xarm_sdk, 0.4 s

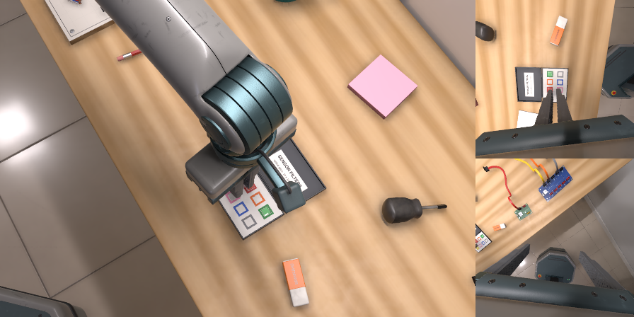R 595 94 1041, 0 0 -100, 0 -100 0, 128. L 502 481 857, 0 1 -100, -58 -82 -1, 10. Camera 540 273 1561, -7 33 -94, 97 23 1
right.set_servo_cartesian([595.2, 94.2, 1040.8, 179.9, 0.1, 0.0])
right.set_gripper_position(850)
left.set_servo_cartesian([501.7, 481.4, 856.6, -179.6, 0.6, -35.2])
left.set_gripper_position(64)

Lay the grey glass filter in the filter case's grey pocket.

right.set_servo_cartesian([595.0, 94.4, 1040.9, 179.9, 0.1, 0.0])
left.set_servo_cartesian([522.4, 440.5, 841.2, -180.0, 0.2, -44.0])
left.set_gripper_position(62)
